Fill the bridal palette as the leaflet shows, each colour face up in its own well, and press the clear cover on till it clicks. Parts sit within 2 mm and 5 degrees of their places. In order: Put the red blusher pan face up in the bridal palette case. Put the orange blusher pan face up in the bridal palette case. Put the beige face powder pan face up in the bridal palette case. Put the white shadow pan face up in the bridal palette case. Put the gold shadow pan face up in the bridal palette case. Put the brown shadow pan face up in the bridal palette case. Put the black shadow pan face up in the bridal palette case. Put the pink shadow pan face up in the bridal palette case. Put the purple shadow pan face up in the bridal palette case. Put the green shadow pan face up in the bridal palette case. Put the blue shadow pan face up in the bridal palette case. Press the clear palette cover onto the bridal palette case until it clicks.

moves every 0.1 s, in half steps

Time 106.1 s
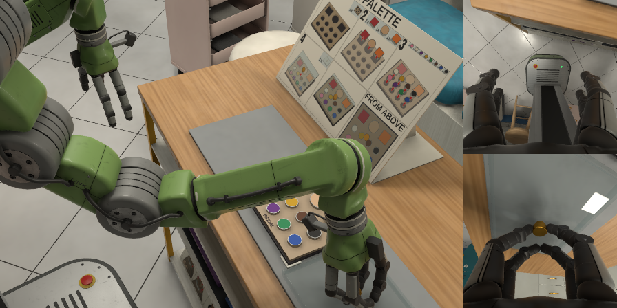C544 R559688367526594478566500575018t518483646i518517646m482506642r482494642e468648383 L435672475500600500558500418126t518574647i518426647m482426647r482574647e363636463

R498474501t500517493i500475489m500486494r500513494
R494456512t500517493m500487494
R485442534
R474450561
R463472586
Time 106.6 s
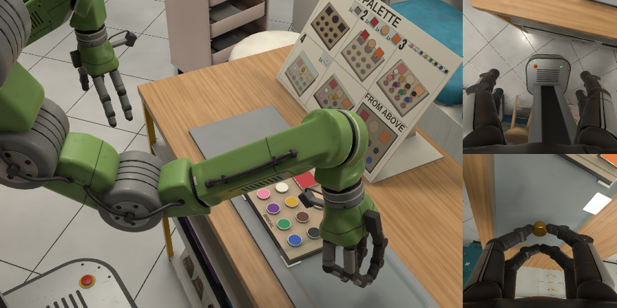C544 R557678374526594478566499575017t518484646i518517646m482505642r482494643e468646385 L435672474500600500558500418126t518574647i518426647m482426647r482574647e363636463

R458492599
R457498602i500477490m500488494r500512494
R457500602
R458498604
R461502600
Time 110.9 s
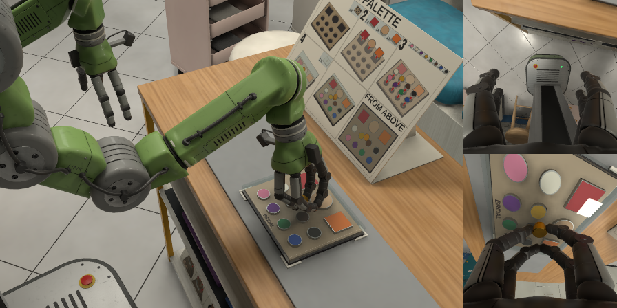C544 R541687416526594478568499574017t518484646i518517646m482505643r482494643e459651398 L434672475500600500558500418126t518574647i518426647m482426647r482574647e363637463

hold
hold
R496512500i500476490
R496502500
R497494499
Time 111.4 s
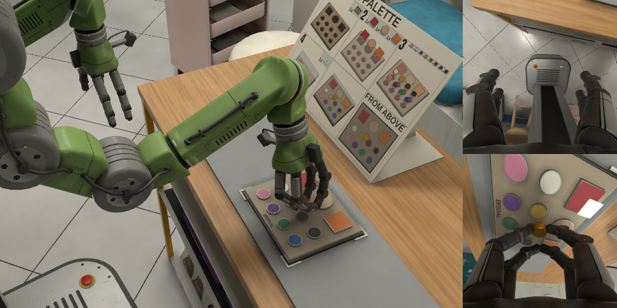C544 R541686416525594477568500574017t518484646i518517646m482505643r482494643e459651398 L435672475500600500558500418126t518574647i518426647m482426647r482574647e363637463

R496490500
hold
R496492500
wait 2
R498496501t500512496i500481493m500491496r500509496
Rt500504499i500494498m500497499r500503499
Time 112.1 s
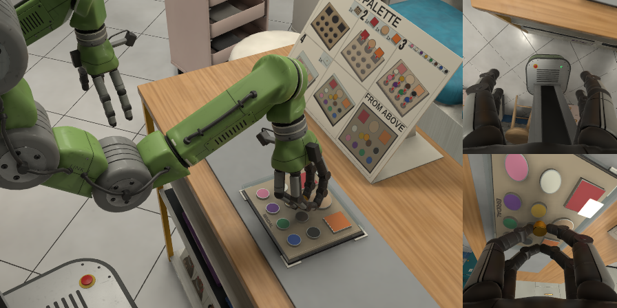C544 R540686416525594477568500574017t519484646i518517646m482505643r482494643e459651398 L435672475500600500558500418126t518574647i518426647m482426647r482574647e363637463

Rt500500499i500501500m500501500r500499500
R499494498t500499499i500501500m500501500r500499500
R499482498t500499500i500502500m500502500r500498500
R496468502t500498500i500502500m500502500r500498500
R485446511t500495500i500505500m500508501r500492501
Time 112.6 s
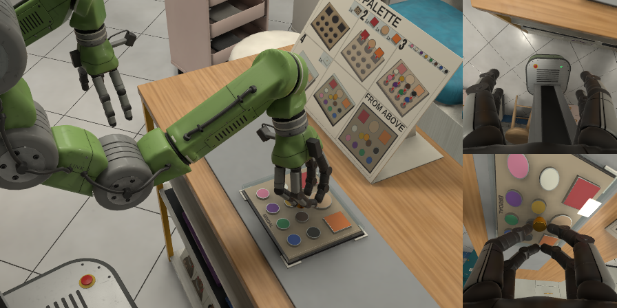C544 R540682416525594477568500574022t519481646i518520647m482508643r482492643e459650398 L435672475500600500558500418126t518574647i518426647m482426647r482574647e363637463

R473428522t500494500i500505500m500513502r500487502
R459426535m500513502r500487502
R450436544m500510502r500490502
R457454536
R471472523m500503501r500497501
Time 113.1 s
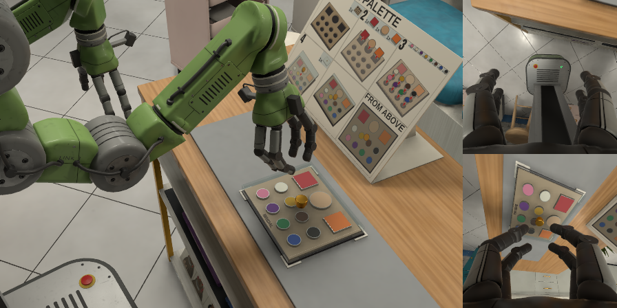C544 R531666425526594477568499574033t519475646i518524647m482523646r482477646e457642401 L434672475500600500558500418126t518574647i518426647m482426647r482574647e363637463

R487488510m500502501
R495496503
Rr500499500
hold
hold
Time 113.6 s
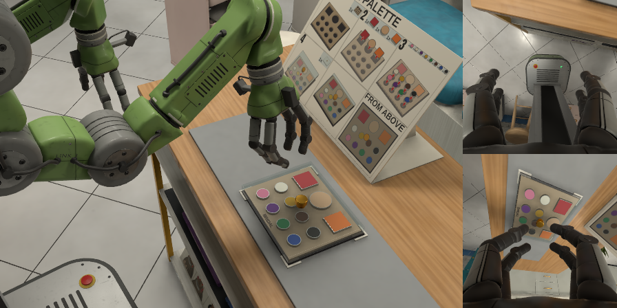C544 R529664426525594477568500574033t519475646i518525647m482525647r482475646e457640402 L435672475500600500558500418126t518574647i518426647m482426647r482574647e363637463

hold
hold
hold
hold
hold
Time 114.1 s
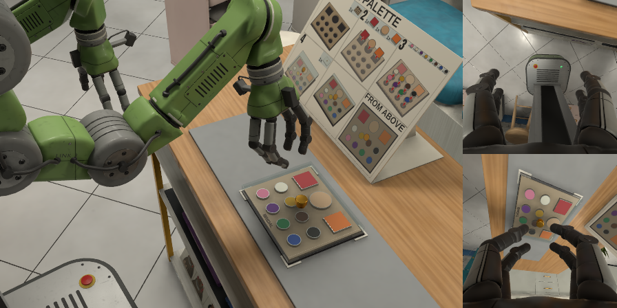C544 R529664426525594477568500574033t519475646i518525647m482525647r482475646e457640402 L435672475500600500558500418126t518574647i518426647m482426647r482574647e363637463

done
